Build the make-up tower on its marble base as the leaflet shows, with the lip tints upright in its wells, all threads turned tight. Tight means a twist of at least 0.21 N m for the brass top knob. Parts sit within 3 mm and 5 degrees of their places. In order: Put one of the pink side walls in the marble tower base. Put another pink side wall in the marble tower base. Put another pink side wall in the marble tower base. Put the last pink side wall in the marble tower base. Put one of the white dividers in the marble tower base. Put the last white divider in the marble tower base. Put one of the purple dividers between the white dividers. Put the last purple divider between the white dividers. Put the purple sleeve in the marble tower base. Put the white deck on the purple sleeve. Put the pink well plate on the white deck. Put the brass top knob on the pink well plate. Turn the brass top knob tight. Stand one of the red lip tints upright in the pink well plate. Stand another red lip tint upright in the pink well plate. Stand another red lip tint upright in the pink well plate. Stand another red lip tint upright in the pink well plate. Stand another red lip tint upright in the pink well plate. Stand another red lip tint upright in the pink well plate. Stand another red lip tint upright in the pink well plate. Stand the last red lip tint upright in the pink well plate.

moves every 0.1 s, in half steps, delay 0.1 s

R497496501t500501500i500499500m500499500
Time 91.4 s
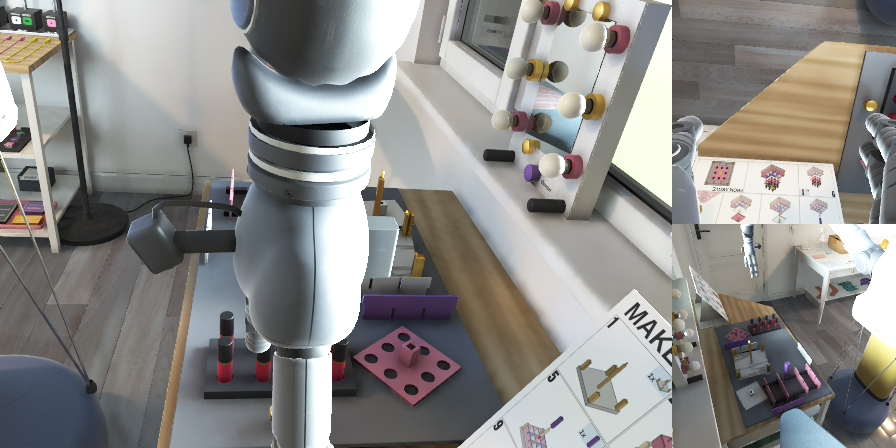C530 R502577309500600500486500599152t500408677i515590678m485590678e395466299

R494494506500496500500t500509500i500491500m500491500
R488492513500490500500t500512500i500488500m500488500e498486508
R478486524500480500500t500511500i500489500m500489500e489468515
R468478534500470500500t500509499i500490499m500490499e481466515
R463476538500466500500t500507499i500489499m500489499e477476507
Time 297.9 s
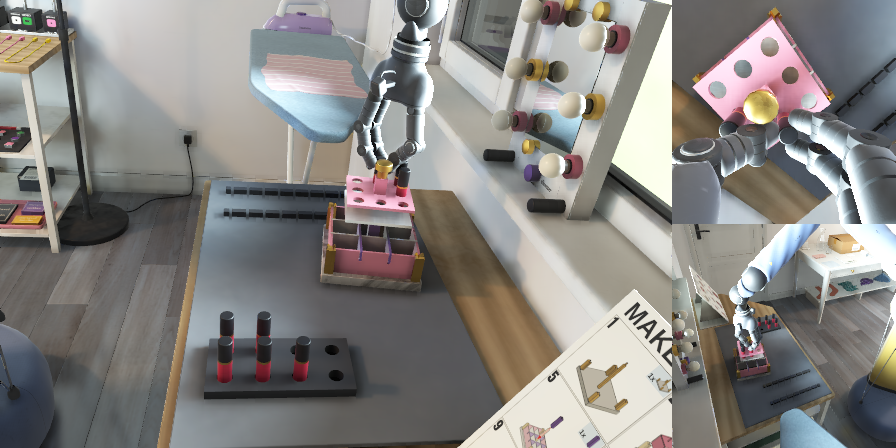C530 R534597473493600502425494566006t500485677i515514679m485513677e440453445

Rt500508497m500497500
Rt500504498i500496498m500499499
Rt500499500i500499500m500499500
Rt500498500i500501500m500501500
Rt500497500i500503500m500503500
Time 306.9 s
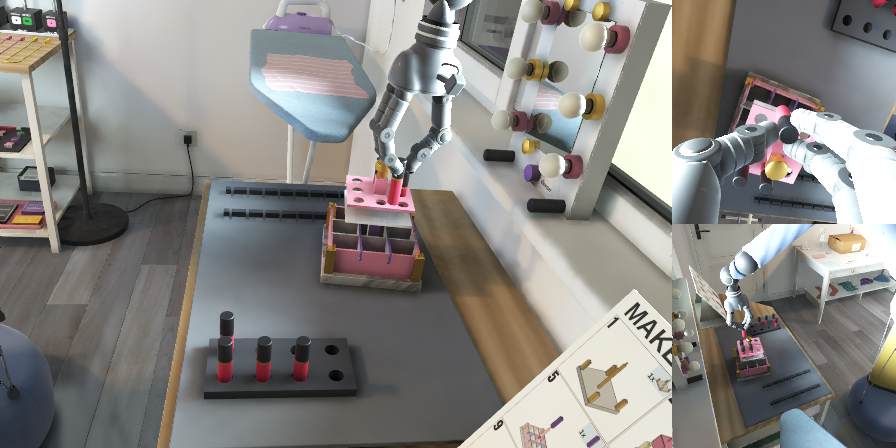C530 R541586451491599495408489462006t500485676i515516678m485510678e438446461

R519516527502484501500t500506498i500494498m500496499
R506516508t500507497m500496498
R499504502501498498500t500504498i500495498m500498499
hold
hold
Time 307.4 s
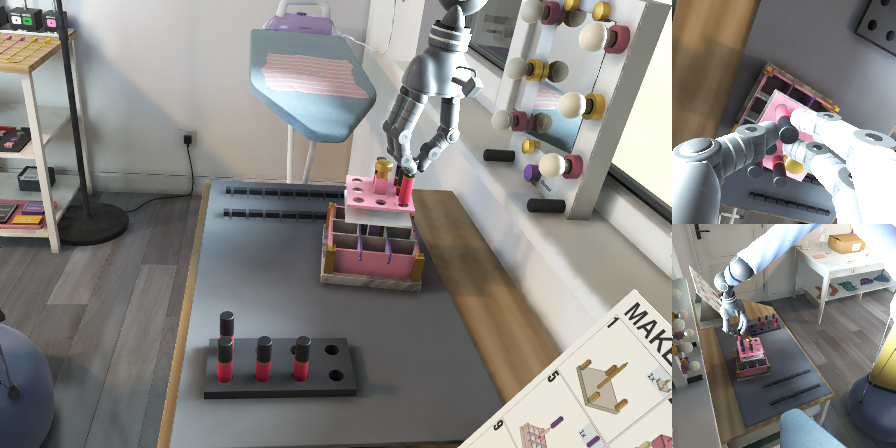C530 R544588455491599495411489455006t500484676i515516678m485510678e440449464

R496496499
hold
hold
R496496499
R494496498
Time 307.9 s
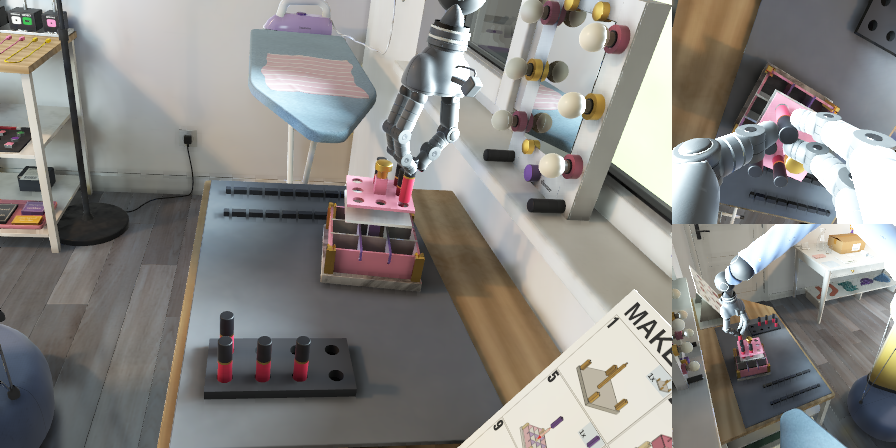C530 R544589455491599495411490455006t500484676i515516678m485510678e440449464

hold
hold
hold
R496502501501500498500
R494506500499500496500
R494508500
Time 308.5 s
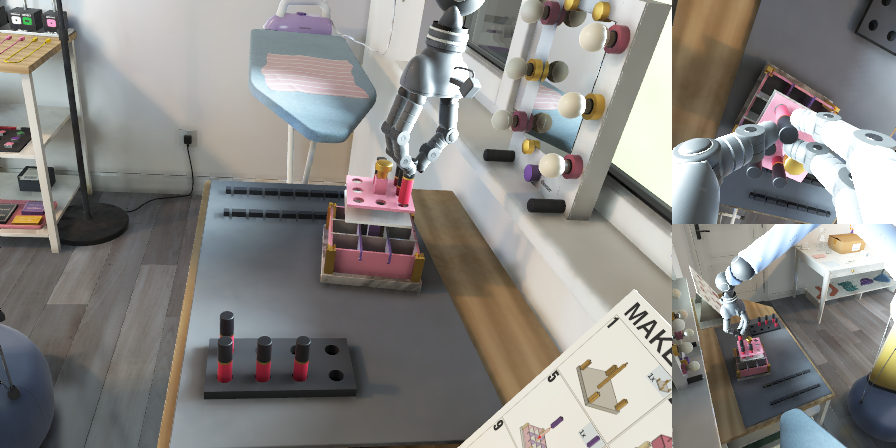C530 R543590455492600495411491455006t500484676i515516678m485510678e440449463

R497508501
R498514499
R498522499
R496524499
R496522499
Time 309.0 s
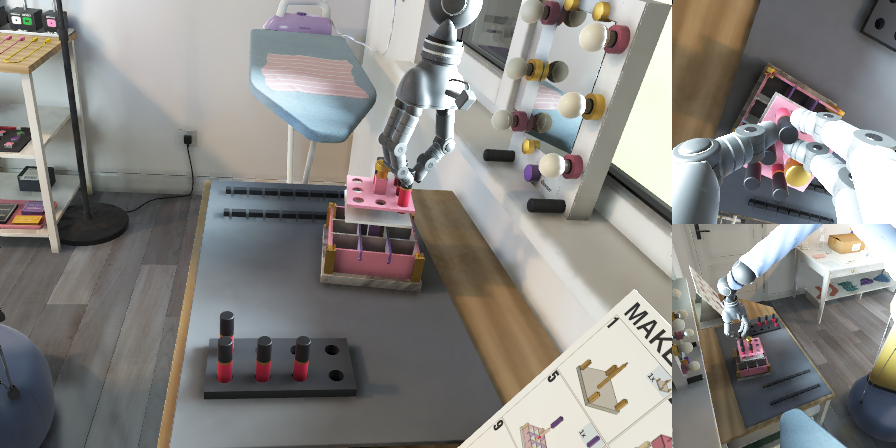C530 R544595455493600494411491455006t500484676i515516678m485510678e442451463

R496512499
R496504501
R497500501
hold
hold
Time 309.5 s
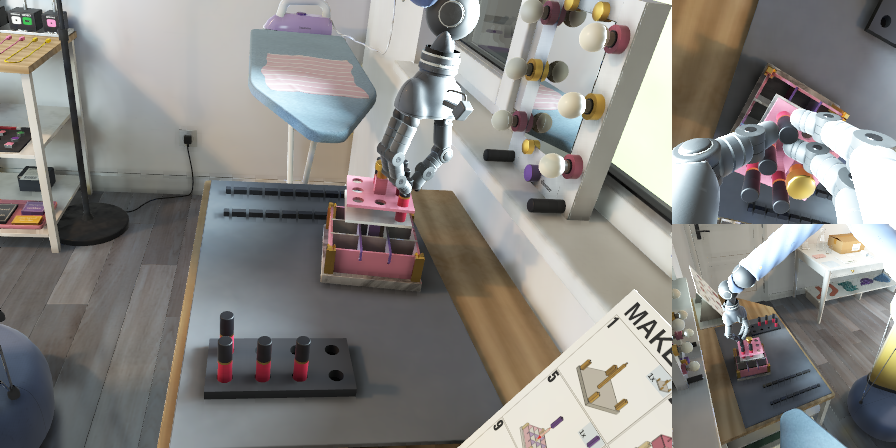C530 R544598455493600494411491455006t500484676i515516678m485510678e443452462

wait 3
R496494501
hold
hold
R497496501
hold
Rt500504499i500496499m500499500
Rt500501500i500499500
Rt500499500i500501500m500501500
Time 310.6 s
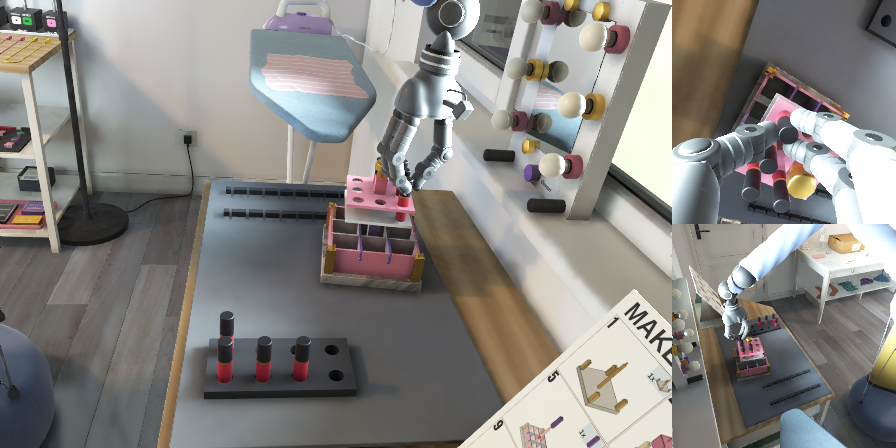C530 R544598455493600494411491455006t500484676i515516678m485510678e443452463

Rt500498500i500502500m500502500
Rt500497500i500503500m500504500
Rm500503500
hold
Ri500499500m500505500
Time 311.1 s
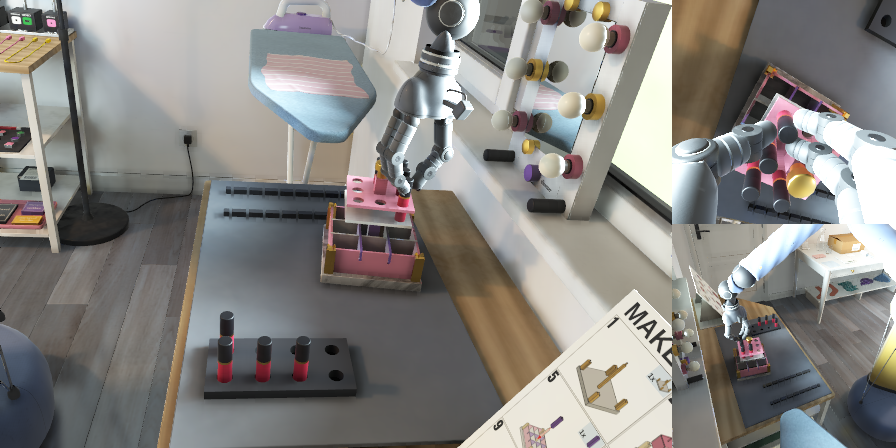C530 R544598455493600494411491455013t500481677i515519678m485514678e443452463

R496492499i500499500
R496474499
R493454496t500496500i500503500m500505500
R481450473502494501500t500495500i500504500m500505500
R467464445502486501500t500496500i500504500
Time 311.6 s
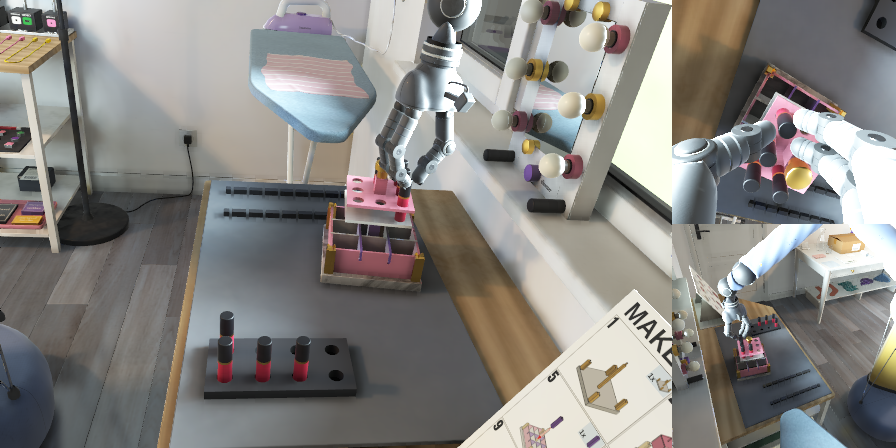C530 R543592454493600494411491455018t500479677i515519678m485519678e439448461

R455494423503480499500
R450522413501478498500
R447538408500478500500
R447538410500478500500
R445538409500478500500e505514472
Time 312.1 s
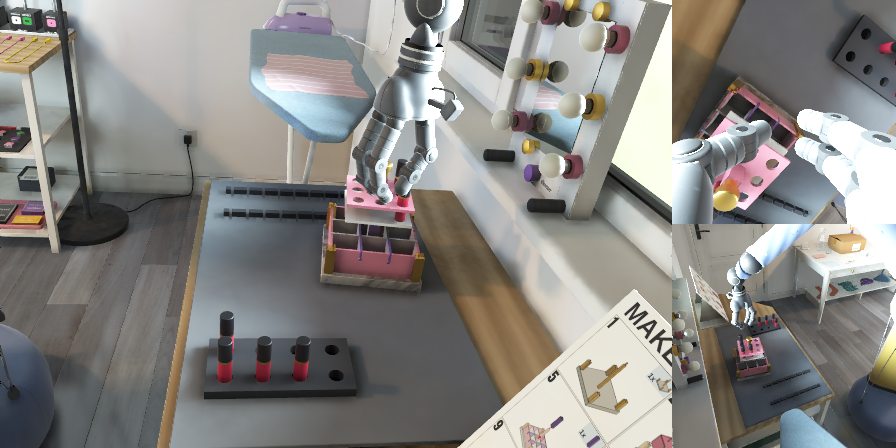C530 R531595432494600495421492439024t500476677i515522678m485523678e435444452

R447534410500478500500e508516473
R447536408500476500500e510520470
R447538410500476500500e511524466
R446538407500478500500e511526466
R447536410501478498500e511526466
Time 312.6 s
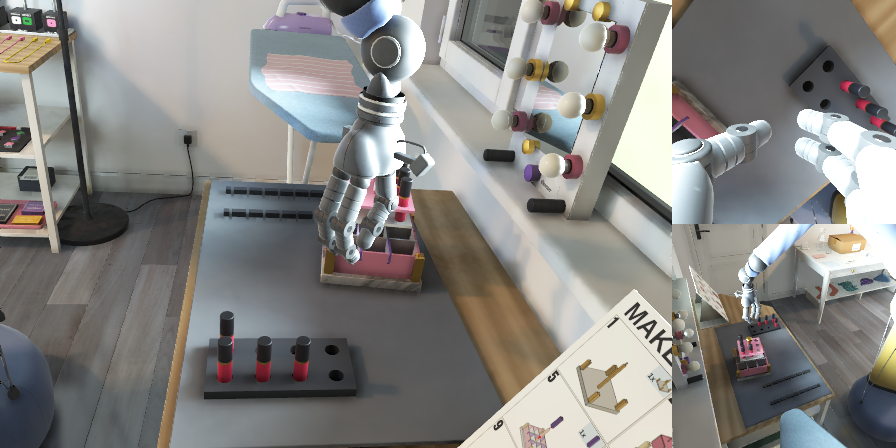C530 R516608405496600494438493422024t500476677i515522678m485523678e434446444

R447536410501478498500
R449536415500478500500
R461532437500484500500
R476530463500490500500
R489516482
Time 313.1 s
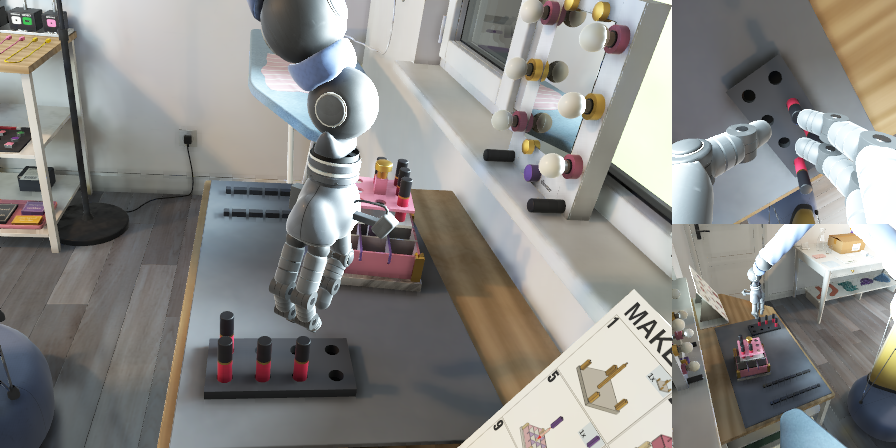C530 R506618386497600495452494413024t500476677i515522678m485523678e436451437

R494506492
hold
hold
hold
R498510499
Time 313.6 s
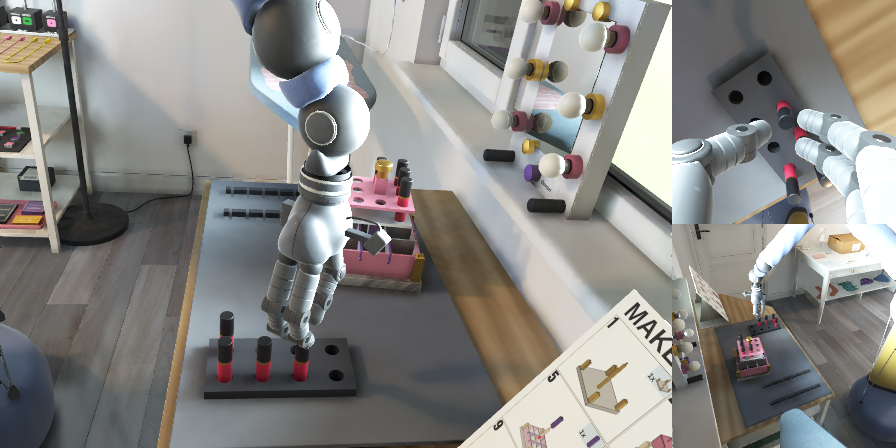C530 R506619385497600494452494413024t500476677i515522678m485523678e436452436

R498524499
R499530497499500497500
R500526500
R497514501
hold
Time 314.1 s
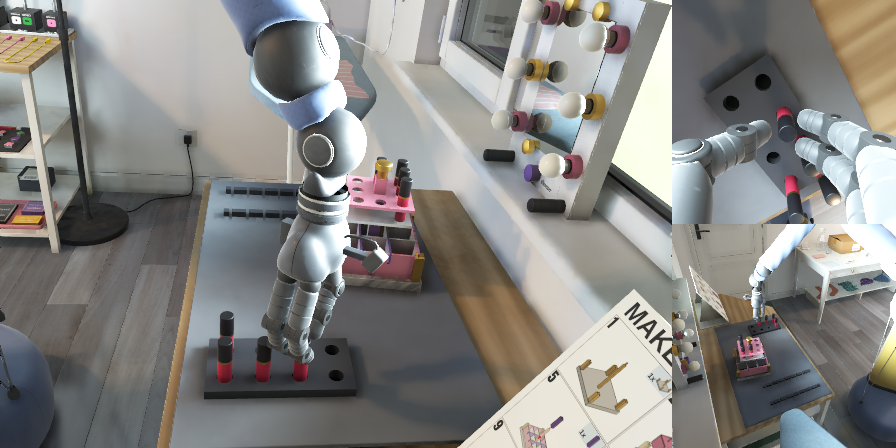C530 R506626385498600494452494413024t500476677i515522678m485523678e439456435

hold
Rt500504500i500496500m500496500
Rt500505500i500495500m500495500
Rt500505500i500495500m500495500
Rt500505500i500495500m500495500
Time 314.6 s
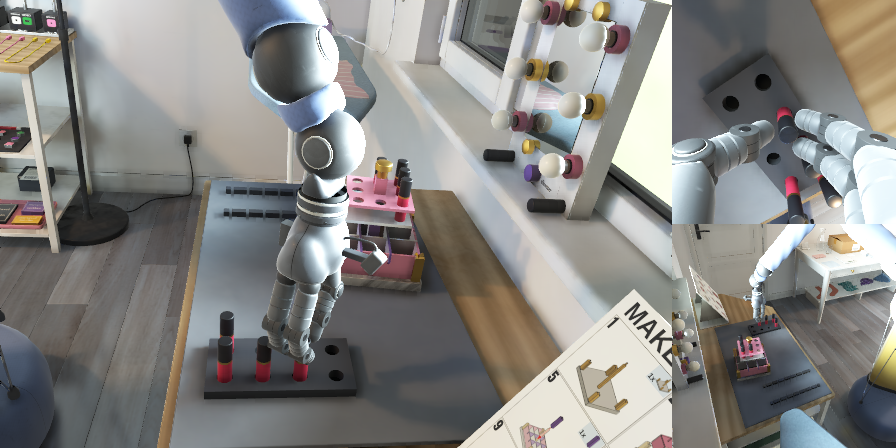C530 R506626385498600494452494413014t500481677i515518678m485518678e439456435

Rt500505500i500495500m500495500
Rt500505500i500495500m500495500
Rt500501500i500494500m500495500
Rt500502499i500498499m500499499
Rt500505498i500497498m500498499
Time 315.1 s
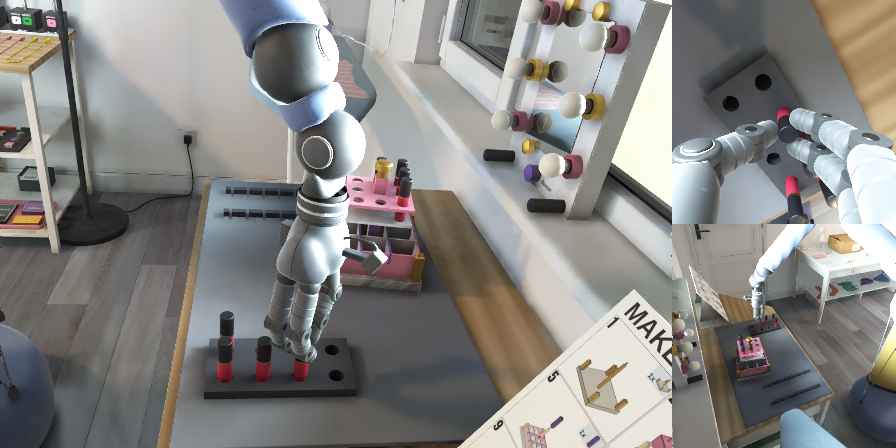C530 R506626385498600494452494413008t500483677i515514679m485514678e439456435

Rt500509497i500496498m500497498
Rt500509496i500494497m500495498
Rt500508497
Ri500492497m500494498
hold
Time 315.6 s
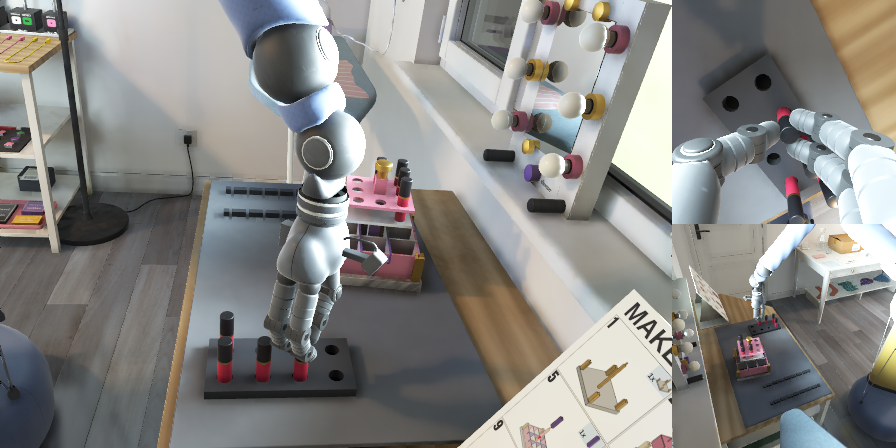C530 R506626385498600494452494413006t500486676i515515678m485514678e439456435

hold
R496474501
R499450504
R509430526500504500500
R517424552500508500500
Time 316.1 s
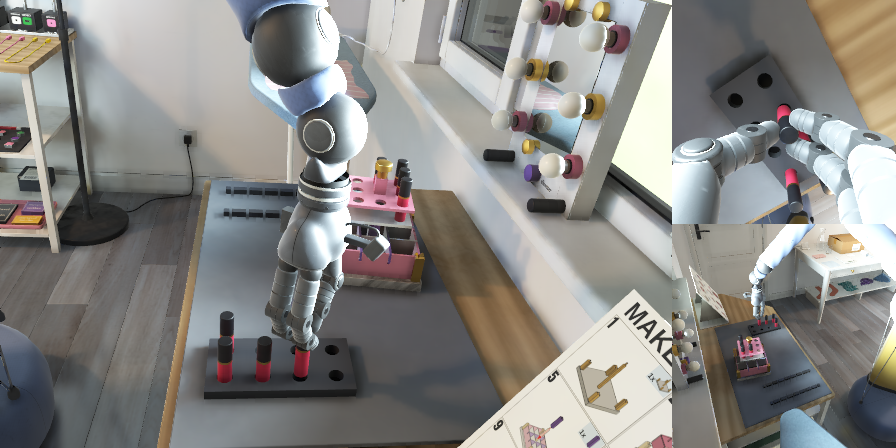C530 R507617387498600494451494413006t500485676i515514678m485513678e435450437

R529434574500510500500
R535448589499512502500e502486540
R537456594499514502500e506492542
R537456594500514500500e504492535
R536452591501514498500e503492530
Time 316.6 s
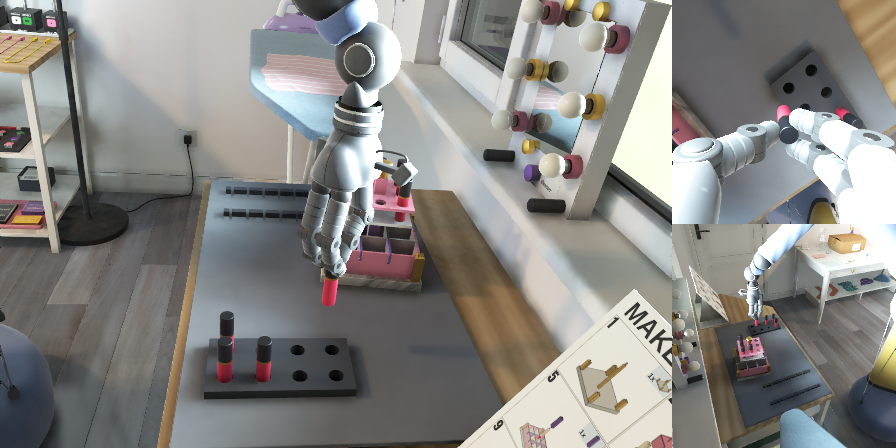C530 R516604410497600493441493419006t500485676i515514678m485513678e432442449

R534452591500514500500
R535452593500514500500
R535456593500514500500e504504514
R537454594500514500500e502508486
R536456591501516498500e506514468
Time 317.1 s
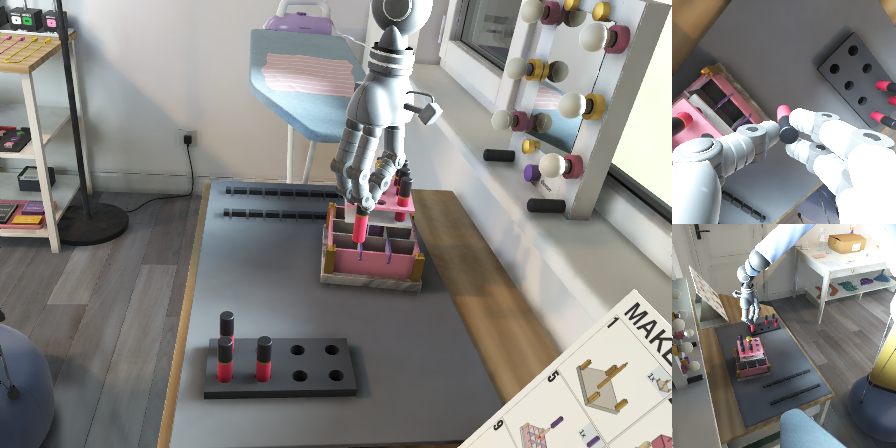C530 R526592435496600493431492428006t500485676i515514678m485513678e430439454

R536454591501514498500e513522466
R535458589500514500500e521526488
R523486566500510500500e530530505
R513512540500506500500
R503516516
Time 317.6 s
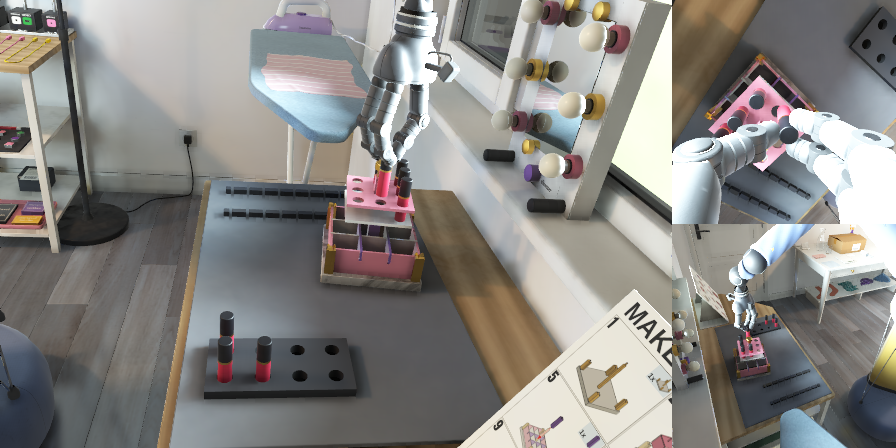C530 R534587455496600493424492436006t500485676i515514678m485513678e433442452

R499504502
hold
hold
R496500501
R496506501504500501500
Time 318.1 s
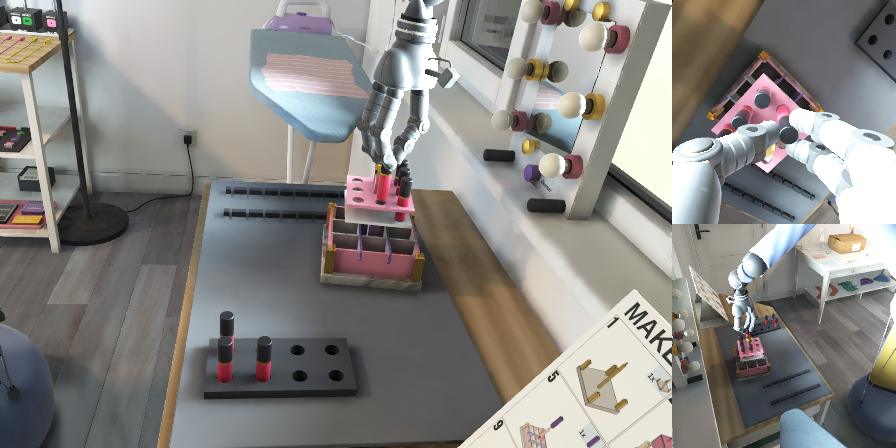C530 R534588455496600494423493436006t500485676i515514678m485513678e433443452

R496510499
R497512497
R496514501
R496518501
R497522501
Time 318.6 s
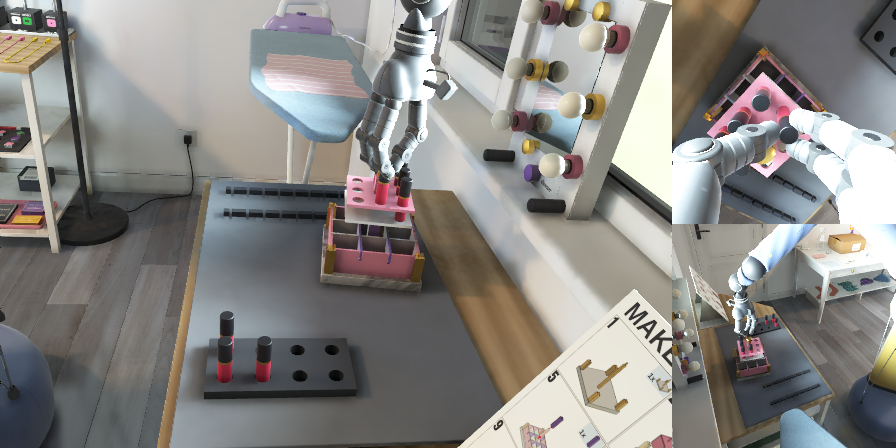C530 R534593455495600495423493436006t500485676i515514678m485513678e435445450

R497524501
R496516499
R496506499
hold
hold
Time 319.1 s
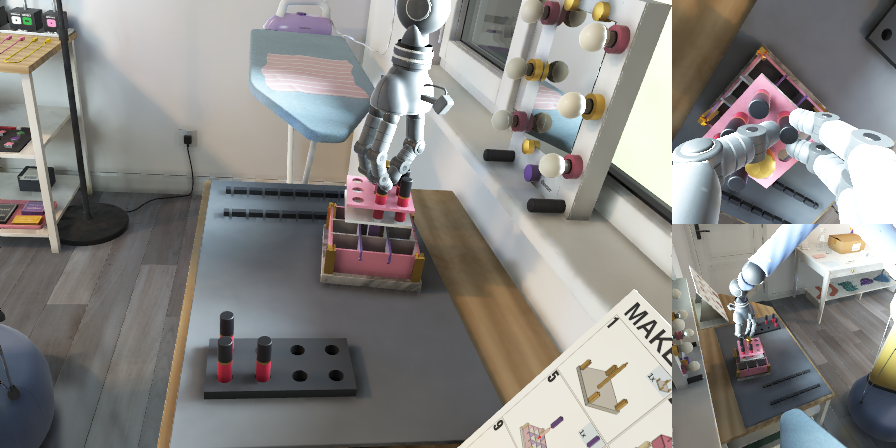C530 R534597455495600495423493436006t500485676i515514678m485513678e437448449

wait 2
R498498499t500506498i500495499m500497499
Rt500502499i500498499m500499499
Rt500499500i500501500m500501500
Rt500498500i500502500m500502500
Rt500497500i500503500m500503500
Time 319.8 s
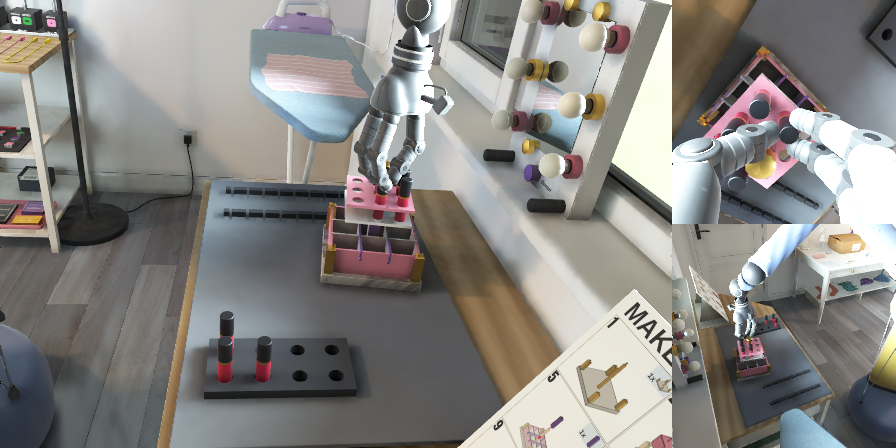C530 R534597455495600495423493436008t500484677i515516678m485514678e437448450

Rt500497500i500503500m500503500
Rm500503500
Rt500498500
R496492499
R494476498
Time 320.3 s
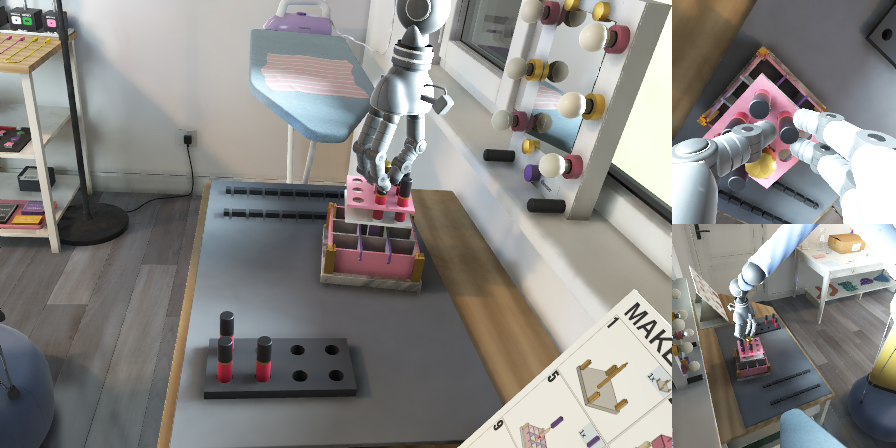C530 R534597455495600495423493436015t500481677i515519678m485518678e437448449

R489460494t500496500i500503500m500504500
R472452474t500496500i500504500
R453458451m500504500
R439484434
R433512428
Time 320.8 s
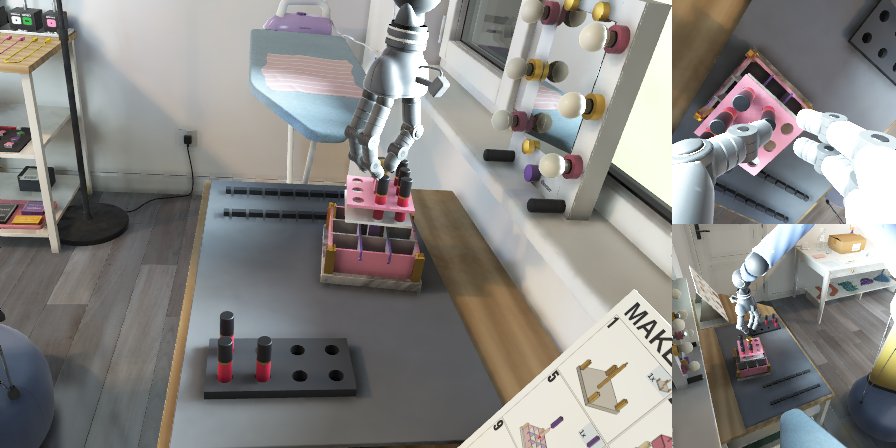C530 R527588448496600495423494436023t500477677i515522678m485522678e428439443

R433528428
R433530426
R433528428
R431526428
R431526428
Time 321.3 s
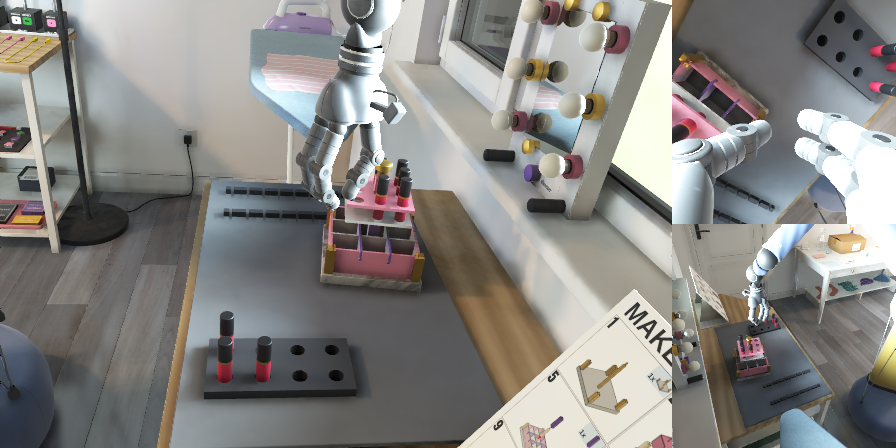C530 R508597426495600496423494436024t500476677i515523678m485522678e420437430

R431528428500502500500
R433528428e488506467
R433528428
R433526428
R434528429
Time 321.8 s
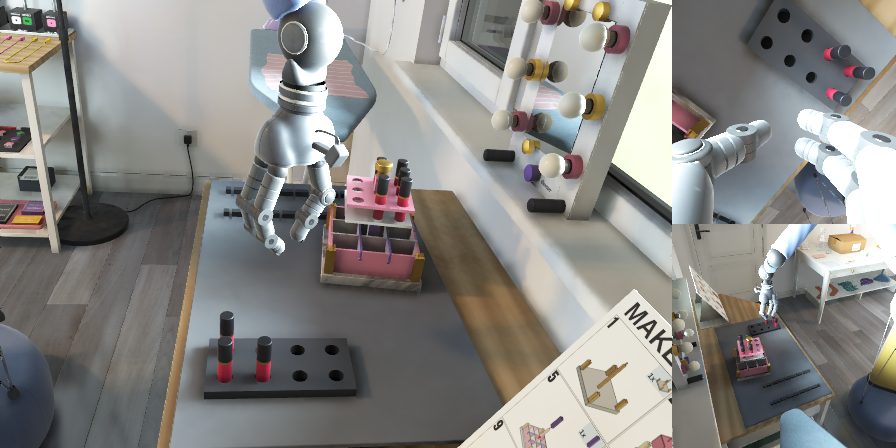C530 R491605407496600496423494437024t500476677i515523678m485522678e413436420

R436540431
R447548443
R465546464
R484538484
R493522496
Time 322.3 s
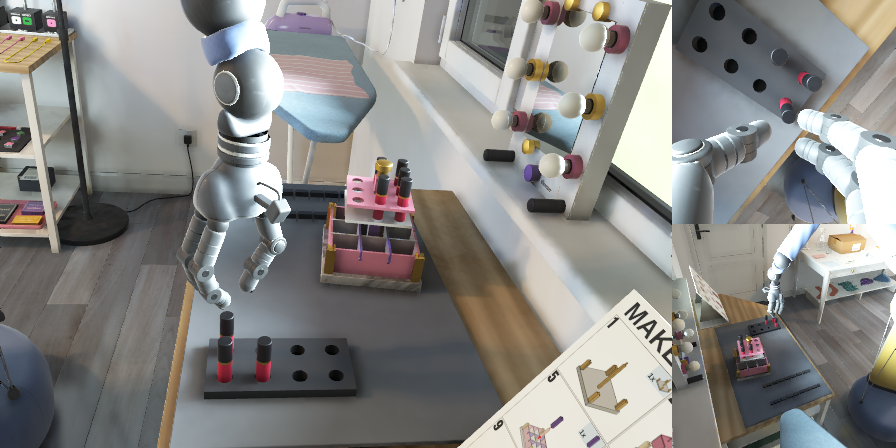C530 R480616394495600496423494437024t500476677i515523678m485522678e413441413

R496508501
hold
hold
hold
hold
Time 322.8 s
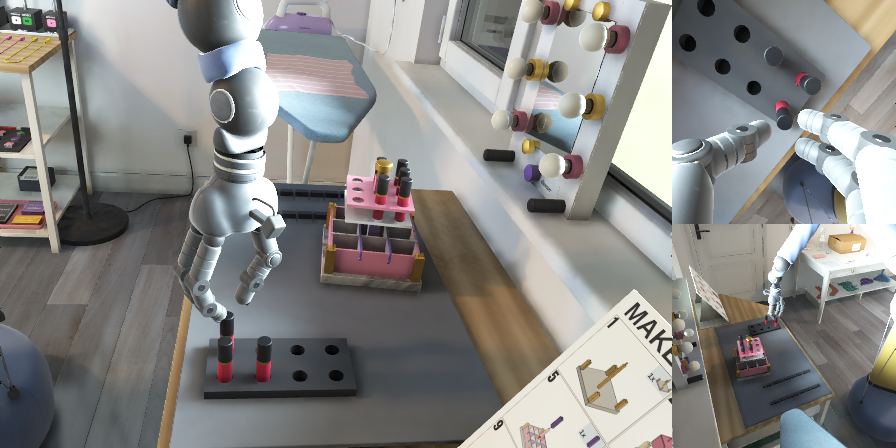C530 R479619394495600496423494437024t500476677i515523678m485522678e414442412

hold
R498512499
R498526499
R498532499
R500528500
R497516501
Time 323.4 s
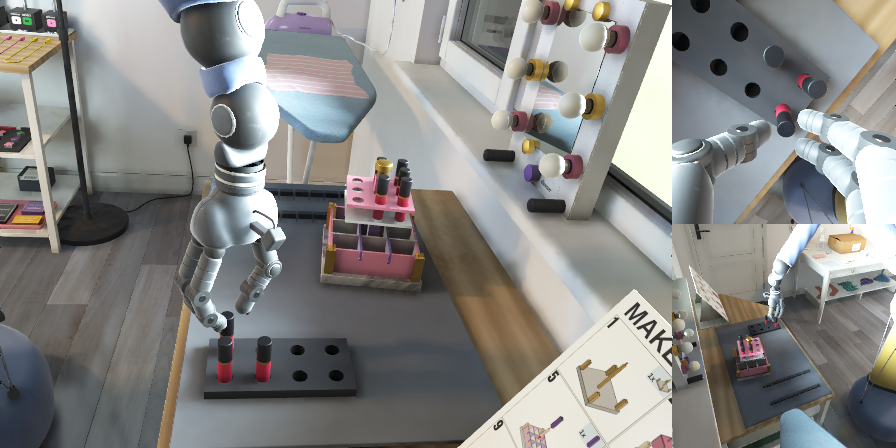C530 R480625394495600496423493437024t500476677i515523678m485522678e418446411

hold
R496496501
Rt500505500i500495500m500496500
Ri500494500
Rt500505500m500495500
